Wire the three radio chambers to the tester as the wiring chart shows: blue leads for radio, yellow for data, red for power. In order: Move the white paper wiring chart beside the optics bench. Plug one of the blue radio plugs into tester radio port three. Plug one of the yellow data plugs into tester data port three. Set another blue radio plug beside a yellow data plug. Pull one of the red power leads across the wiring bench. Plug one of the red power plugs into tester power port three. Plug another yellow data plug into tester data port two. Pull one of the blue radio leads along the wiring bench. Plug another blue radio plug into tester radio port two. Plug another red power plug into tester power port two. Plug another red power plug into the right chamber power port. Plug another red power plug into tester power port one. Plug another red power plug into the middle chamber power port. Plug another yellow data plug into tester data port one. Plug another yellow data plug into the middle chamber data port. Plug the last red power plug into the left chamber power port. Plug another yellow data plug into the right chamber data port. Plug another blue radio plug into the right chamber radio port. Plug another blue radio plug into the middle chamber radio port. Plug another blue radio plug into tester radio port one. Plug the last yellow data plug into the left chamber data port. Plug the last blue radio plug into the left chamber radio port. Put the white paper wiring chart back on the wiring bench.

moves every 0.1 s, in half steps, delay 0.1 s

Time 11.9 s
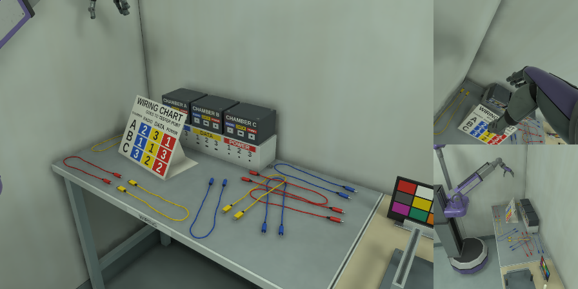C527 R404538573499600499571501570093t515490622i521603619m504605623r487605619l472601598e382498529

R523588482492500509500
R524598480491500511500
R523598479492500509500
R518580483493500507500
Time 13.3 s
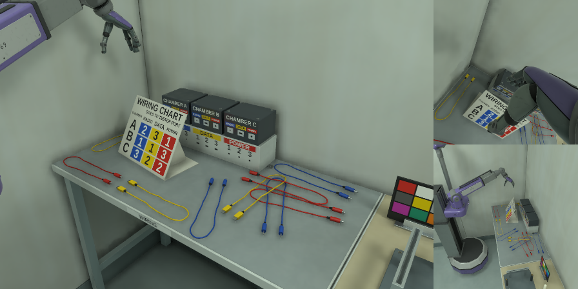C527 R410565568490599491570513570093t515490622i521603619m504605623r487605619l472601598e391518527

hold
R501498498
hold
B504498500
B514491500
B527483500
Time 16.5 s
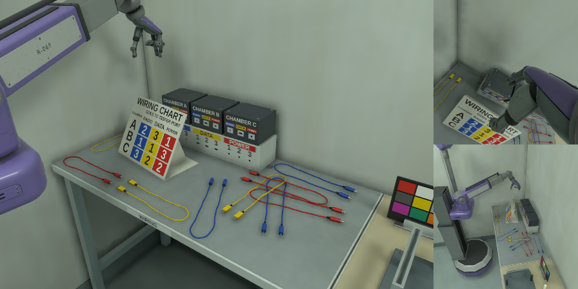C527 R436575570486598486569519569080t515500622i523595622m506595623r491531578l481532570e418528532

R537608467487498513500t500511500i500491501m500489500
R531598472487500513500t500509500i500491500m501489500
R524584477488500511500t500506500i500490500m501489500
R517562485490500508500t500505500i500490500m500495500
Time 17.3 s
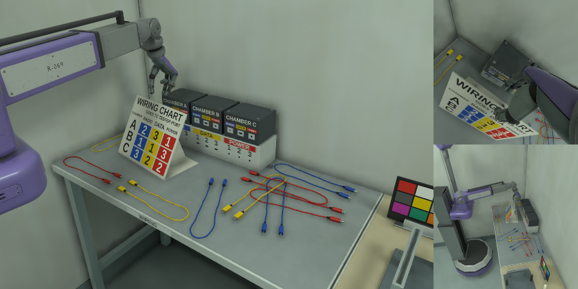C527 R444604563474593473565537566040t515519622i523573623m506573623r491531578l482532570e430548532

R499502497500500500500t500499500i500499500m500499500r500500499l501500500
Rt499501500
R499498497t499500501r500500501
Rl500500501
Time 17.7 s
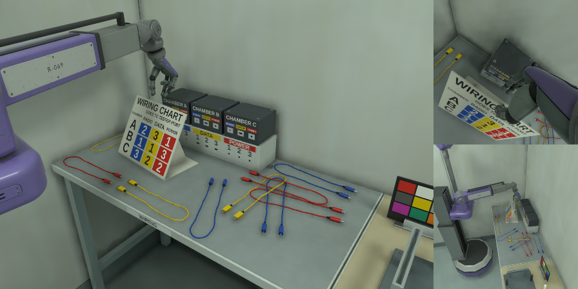C527 R443605563474593473565537566036t515521622i523572623m507572623r491531578l482532570e430548532

Rt500502500
hold
R504504490t500503500i500499500m500499500
R506516480t500508498i500496499m500496499r500500498l501500499
R506528471500502500500t500501500i500498500m500498500r500500499l501500500
R506532468t500505499i500497500m500497500
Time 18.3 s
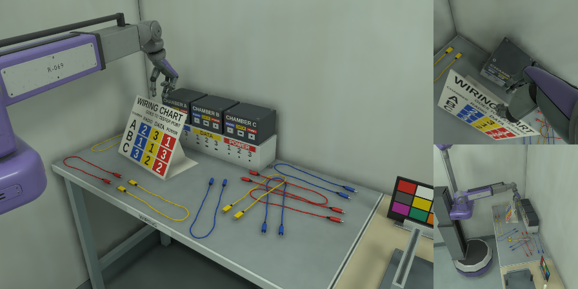C527 R444607561474593473565537566028t515527621i523570623m506570622r491531578l482532570e430551530

R500534469500502500500t501512497i500494499m500494498r500499496l501500498
R491540473t500501500i500499500m500498500r500500501l500501501
R486538477t500500501i500498500m500497500r500500501
R488530485t499499502m500498501
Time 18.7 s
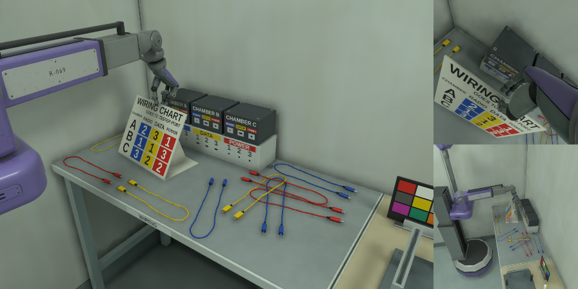C527 R443615555474593473566537565020t515531621i523567623m507566622r491531578l482532570e429557525

R492516490i500497501m500497501
R496506495i500497500
Rt501506498m500497499r500500499l501500500
Rt501500500m500499500
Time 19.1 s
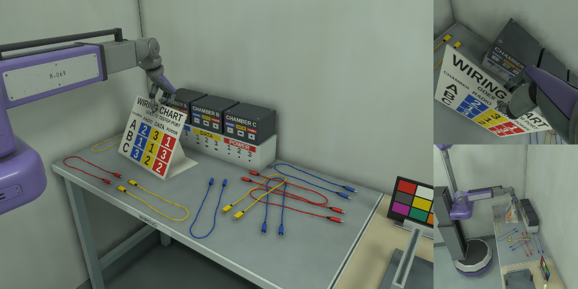C527 R442618554474593473566537565016t515533622i523563623m506563623r491531578l482533570e428559524

Rt500502500i500498500m500496500
Rt499502501i500497500m500496501
Rm500495500
Rt500504500i500496499m500494500
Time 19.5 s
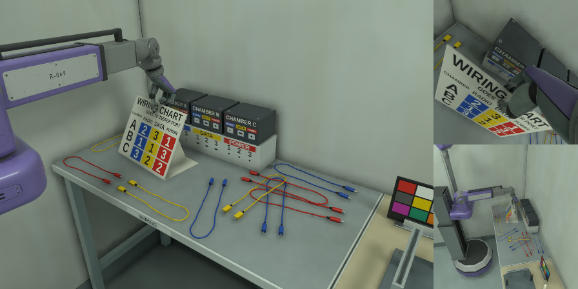C527 R442618554474593473566537565009t515536622i523561623m506559623r492531578l482532570e428559524

Rt500504500i500496499m500494500
Rt500504500m500495500
Rt500499500i500501501m500499500
hold
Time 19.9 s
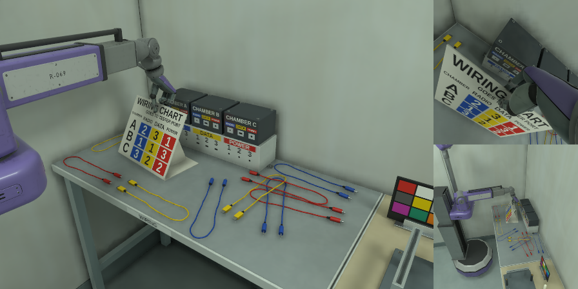C527 R442618554474593473566537565004t515537622i523558622m507554624r492531578l482532570e428559524

Ri500501500
Ri500497499
Ri500499500
Ri500502501
Ri500502501
Ri500498500
Ri500496499
Ri500496499
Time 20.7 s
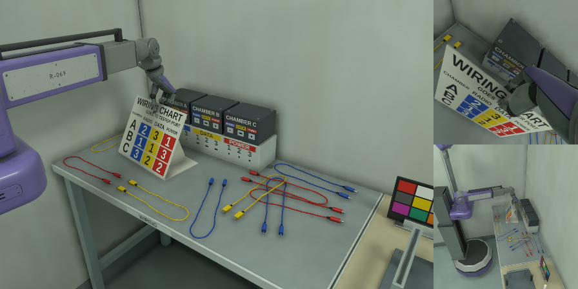C527 R442618554474593473566537565003t515537622i523556622m507554624r492531578l482532570e428559524

R500494496i500496499
R500488496t500502500i500501500m500498499
R501478498t502514495i499496499m499492496r500500498l501500499
R501468498t503525487i498490496m498486492r500499496l501499496
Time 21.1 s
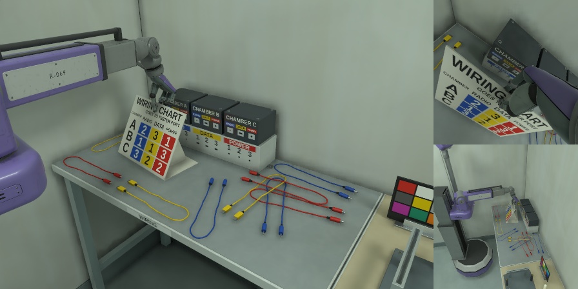C527 R442616554474593473566537565000t515539622i523555621m507554623r492531578l482532570e428558524

R501458498t505531482i497484494m498481489r500499496
R499450497t504529483r500499496l502499496
R499454497t504530483m496481490r500499496l502500496
R499472497t505532482i493490496r500499496l501500496
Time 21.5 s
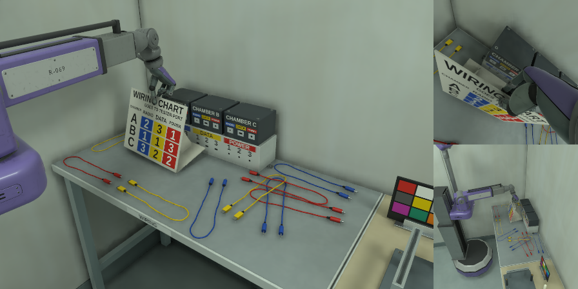C527 R442608554474593474566537565000t514539622i526549619m506552623r492530573l483531564e428551524

Rt506533481i494492497r500499496l501499496
Ri495491496r500499496l500499496
Ri498489495r500499496
R503496495i498487494r500499496l500500498
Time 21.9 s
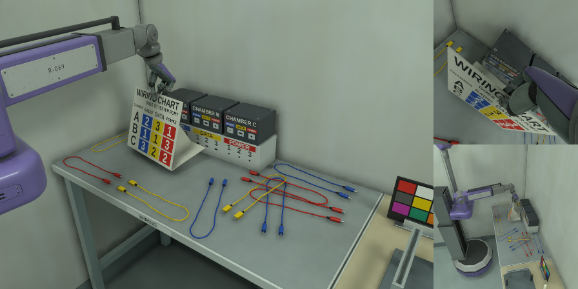C527 R442607554474593473566537565000t515540621i523553621m506551623r492529568l483530559e428550524

R510490485502502501500t505531482i497485494m498483490r500500496l500501498
R516482470502506501500
R526478450500510500500
R536478435500510500500i495487494m498483489r500500497
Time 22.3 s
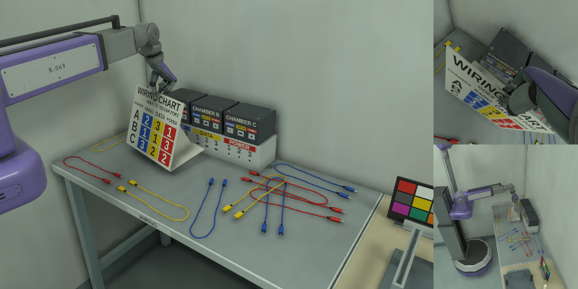C527 R445605550473593475568537563000t515540622i525552620m506552623r492528565l483531557e430548520

R547482421500512500500
R554486411500512500500
R556492407498514499500
R554496406498514499500
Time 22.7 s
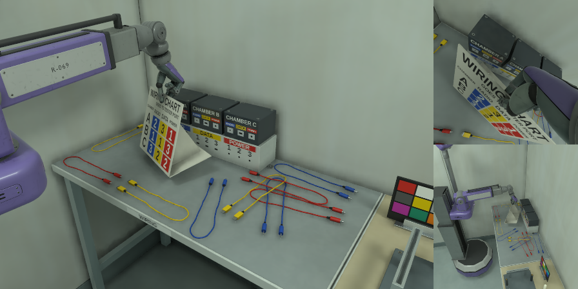C527 R454602534471593478573537558000t515540622i517552620m506550622r492528564l483531556e436547505

R555496409497514501500
R556496410499516502500
R561494413500520500500t504532481i502486494m498485491
R565494416498524499500
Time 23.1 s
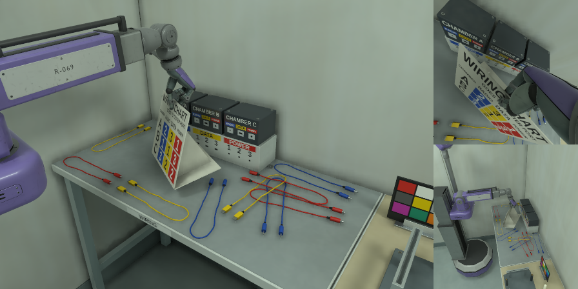C527 R465602517468593481579538549000t515540622i519553620m506550622r492528564l483531556e444546491

R568492418498526499500
R570492419498526499500t502531482i500486494
R571492417498524499500
R571492417498522499500i497488495m497484490
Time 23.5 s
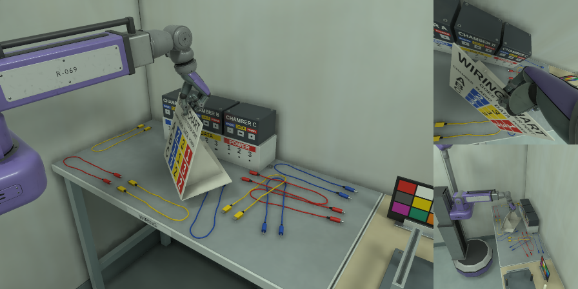C527 R478601501465593486586538535000t516540622i526551620m507552623r492528564l483531556e453545479

R573492418500520500500i495492497m497482490
R573490418500520500500
R573490418498520499500i497488495m497481489
R574492416498520499500
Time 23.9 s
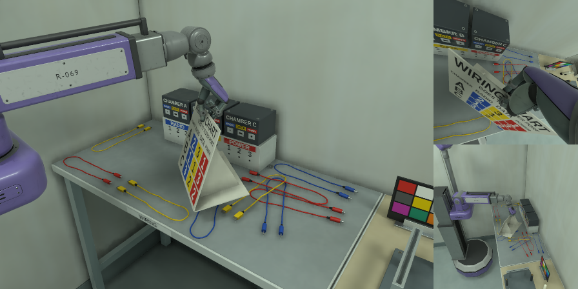C527 R493599483463593492590538521000t515540621i522553621m507552623r492528564l483531556e464544467

R574492416498520499500
R573492418498520499500
R574492419498520499500
R574492419498520499500i499486494
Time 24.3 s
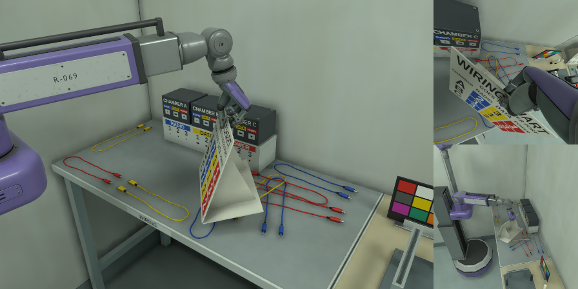C527 R506599470462592496592538510000t515540621i521553621m507551623r492528564l483531556e476543456

R574492419498520499500
R573492418498520499500i497488495
R573494418500520500500i495493497
R572494420500518500500
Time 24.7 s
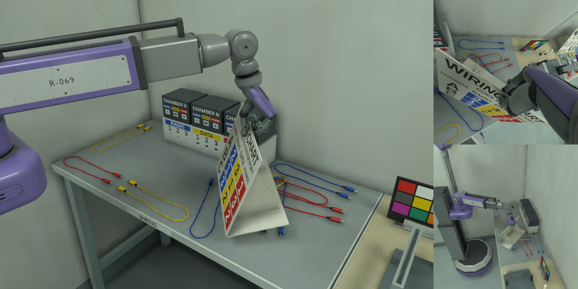C527 R520597454462592501592538498000t514540621i524552620m507552623r492528564l483531556e489542444

R572496420499518497500i497490496
R569496423499518497500i497487495
R545496448498514499500
R519496477
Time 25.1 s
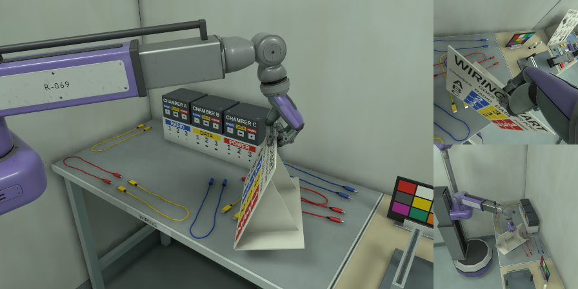C527 R533597440462592506592538487000t515540622i525551620m507552623r492528564l483531556e501542433

Ri495491497
hold
hold
Rt504532482i498489496
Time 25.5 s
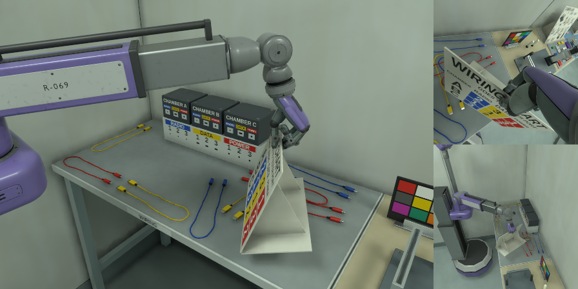C527 R533597440463593505592538487000t514540622i522552620m507552623r492528564l483531556e501542433

hold
R496498502
hold
hold
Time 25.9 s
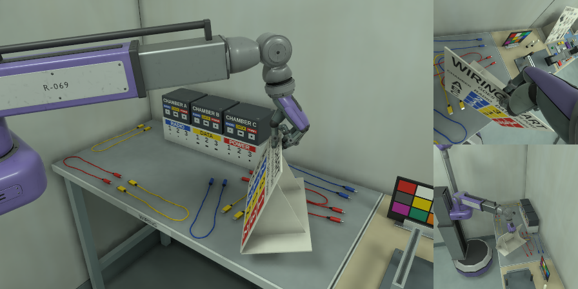C527 R533597440463593505592538487000t514540622i523552620m507552623r492528564l483531556e500542434

hold
R526498469500508500500
R554498440500514500500
R573500421500520500500
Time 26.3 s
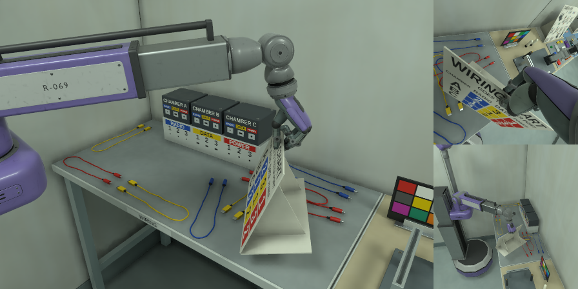C527 R537597435463593507591538483000t514540622i523552620m507552623r492528564l483531556e505542430

R575500417500522500500
R573502418500522500500
R573504418501522498500
R572508420499524497500
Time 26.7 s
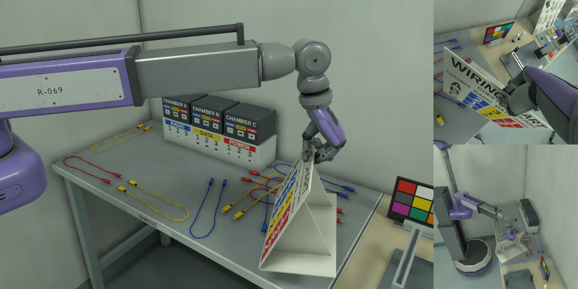C527 R552598420464592513587538470000t514540622i523552620m507552623r492528564l483531556e519543417

R570512419498526499500
R569522420498528499500
R565530427498530499500
R551538442498530499500t505532482m497481488
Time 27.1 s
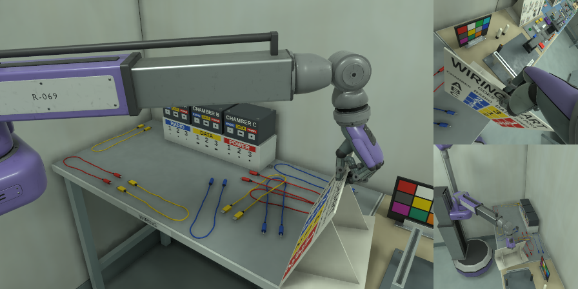C527 R565602404467592519580538454000t514540622i523552620m507552623r492528564l483531556e533546406

R534542460498526499500
R516544479500516500500
R504544493
R498538499
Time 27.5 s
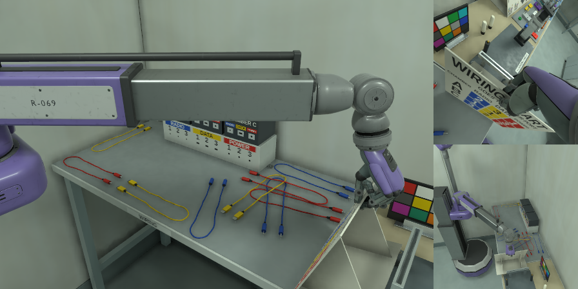C527 R570611399469592523574539445000t514540622i523552620m507552623r492528564l483531556e538554402

R497534501499500497500
R497526501
R496524502t503525488i498492497m498486492
R498516503t501509497i499497499m499495498r500500499
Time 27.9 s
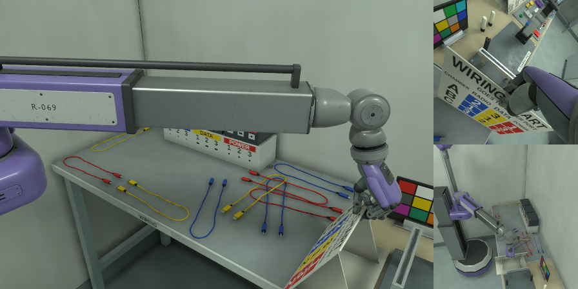C527 R570617399470593523574538445000t514540622i523552620m506552623r492528564l483531556e537559402

Rt500499500i499500500m500501500r500500499
Ri500501500r499500500
Rr499500500
Rt500501500m500501500r500500499
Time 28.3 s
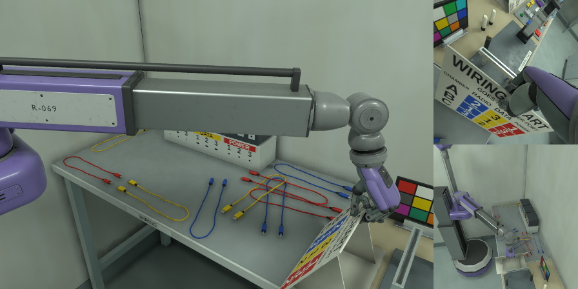C527 R570618399470593523574538445001t514537622i523553621m507553623r492528564l483531557e537560402

Rt501499499i500503501m500503500r500500499
Rt501495499i500507502m500509500r500500503l500499504
Rt501491499i500510502m500511500r500499505l500500504
Rt501489500i501511502m500512500r500502508l500501509
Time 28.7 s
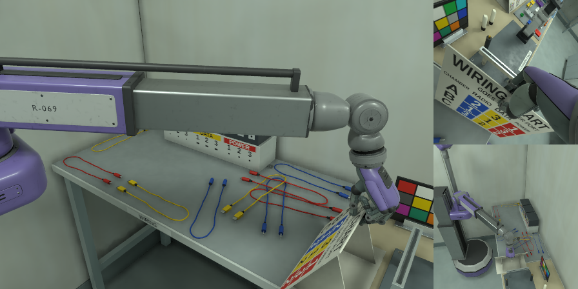C527 R570618399470593523574538445014t515532621i523560622m507561623r492528568l482531559e537560402

Rt500490501i501511501m500511500r500501506l500500505
Ri500509500m500508500l500500506
Rr499501503l500501506
Rr499501503
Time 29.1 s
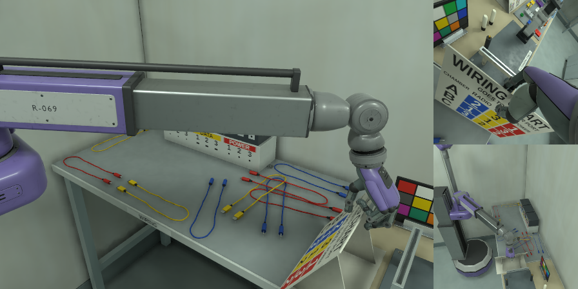C527 R570618399470593523574538445035t515522622i523572623m507572623r492529575l482531567e537560402

Rl500501502
Rt500501500r500501502l500501502
Rr500501501
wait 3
R498496499
R502488497
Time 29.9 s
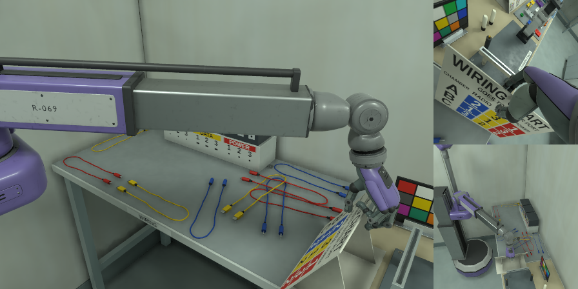C527 R570618399470593523574538445035t515523622i523573623m507572623r491531578l482532570e537560402

R508476491
R518454486
R527436479
R533424474
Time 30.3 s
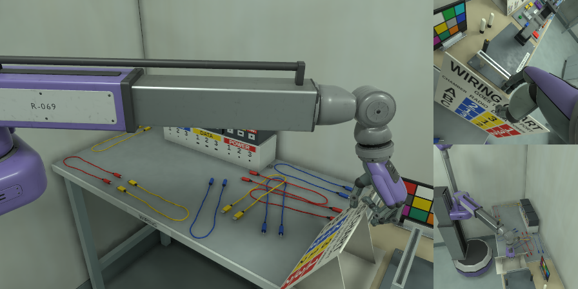C527 R574611397470593523574538445035t515523622i523573623m507572623r491531578l482532570e541554400

R533426474
R521450482
hold
hold
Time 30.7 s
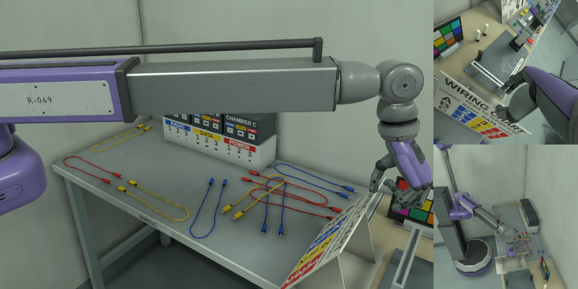C527 R578601393470593523574538445035t515523622i523573623m507572623r491531578l482532570e545545397

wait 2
Rt500496500i500505500m499497498
Rt500487502i498515500m498486493
Rt500476501i496524497m499474482
Rt500475500i495524496m500471471
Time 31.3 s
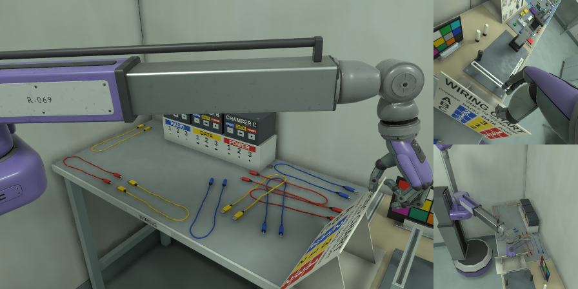C527 R578601393470593523574538445048t514510624i521588623m503557615r491531578l482532570e545545397

Rt500480498i494516496m503480473
Rm501491486
Rm500497493
Rm500499496
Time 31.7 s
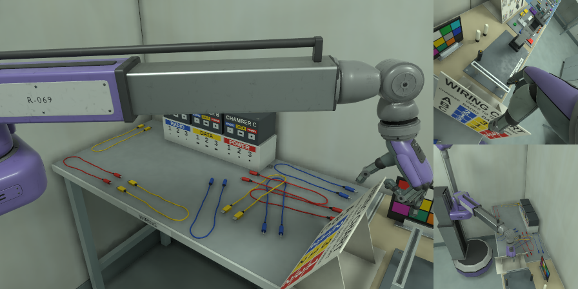C527 R578601393470593523574538445064t514491622i516603619m506537590r491531578l482532570e545545397

R496494502t501501500i500499501
R486482515500498496500t501505500i500495502
R471472531500494493500t501509500i500493502
R446478556500490488500t500510500i500491503
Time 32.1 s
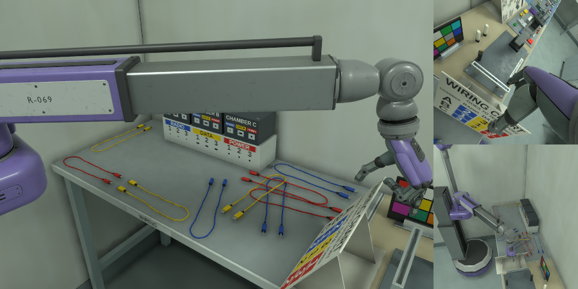C527 R577599395471593523575536445060t515493622i516600620m506537587r491531578l482532570e542543399

R425492578501488487500t500510499i500491501
R412510591501488487500t500510493i500491496
R412520591502490489500t500511487i500491491
R415530591504492490500t500509487i500491486
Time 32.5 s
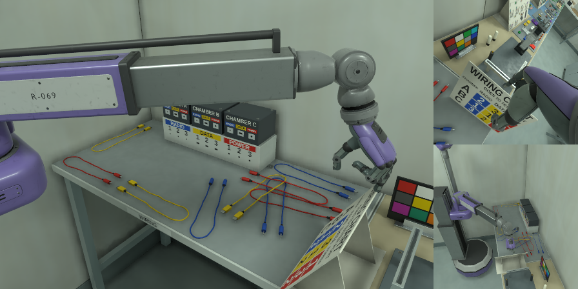C527 R564599409478595521582530451040t516508618i516588619m506537587r491531578l482532570e522545412

R416534589504492490500t501509491i501491488
R416538589504492490500t501509494i501491493
R417540587503492492500t501510496i501490497
R420540587503492492500t501510497i501491499
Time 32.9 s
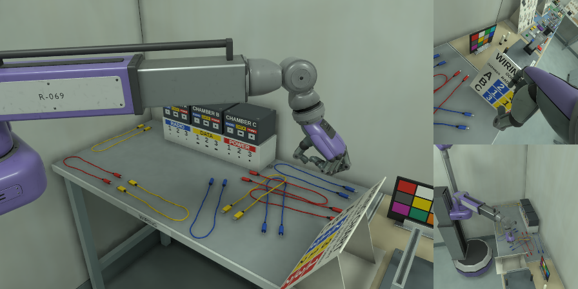C527 R548606427483596521586525456022t517520606i516576606m506537587r491531578l482532570e503552425

R420544587503492492500t501510499
R420544587503492492500t501503500i501495500
R418546586504492493500i501495500
R420548587504492493500t500499500
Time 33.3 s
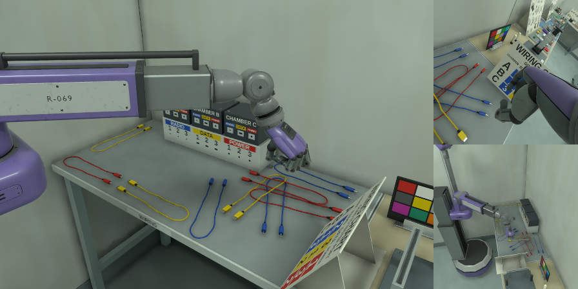C527 R531616446488597521590520462008t518528604i518567605m506537586r491531578l482532570e486561437

R421550585504492493500t500502500
R421550585503492492500t500500499i500499499
R422552583504492493500t500503498i501495497m500499499r500500498l501500499
R424554584505490492500t500501500i500499500m500500501r500500499l500500501
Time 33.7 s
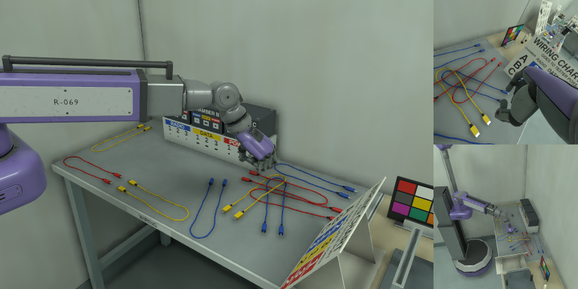C527 R518625461491597522593516466006t518529604i518564605m506537586r491531578l482532570e470570449

R425556585505490492500t500501500i500499500m500500501l500500501
R426558584505490492500t500501501i499502501
R427560582504492493500
R431564580505490492500
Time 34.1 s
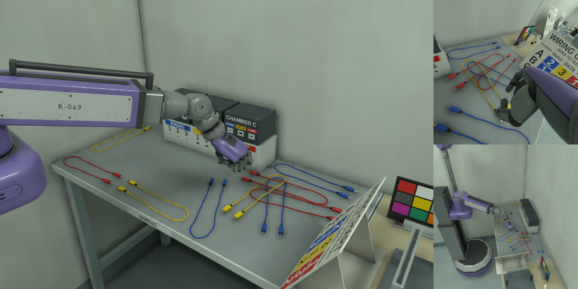C527 R502638479496597525596511473003t518531604i518563605m506536587r491531578l482532570e455580460

R435566577505490492500
R445566569505490492500
R457562558505490492500
R471550539506492494500
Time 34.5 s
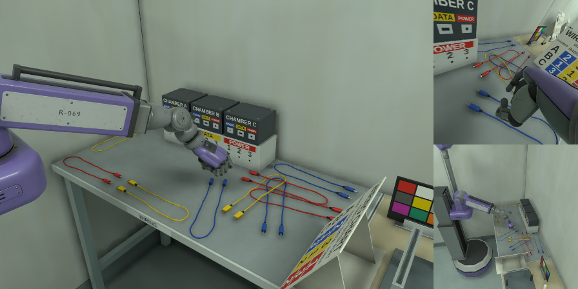C527 R493649492500596527597506478003t518532604i518564605m506536587r491531578l482532570e445592468

R482536524505494496500
R491522514
R496512507501498498500
R499504502
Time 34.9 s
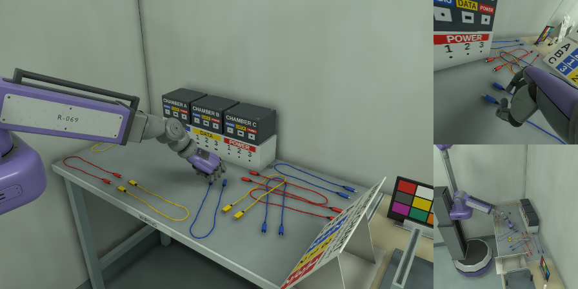C527 R489656497502596529598504482003t518532604i518564605m506536587r491531578l482532570e443597470

R500500500
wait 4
R501500498
R502500497
hold
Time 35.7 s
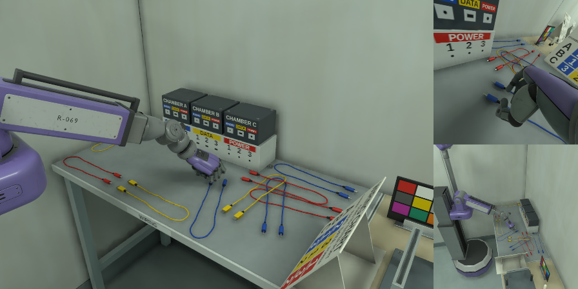C527 R489656497502596529598503482003t518532604i518564605m506536587r491531578l482532570e443597470

hold
hold
R498518511502502501500
R499536521502504501500
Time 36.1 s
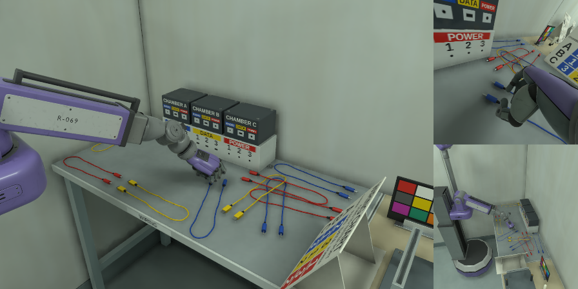C527 R489657498502596529598504482003t518532604i518564605m506536587r491531578l482532570e443598470

R500544523500504500500
R501538517
R500532507
R501528503
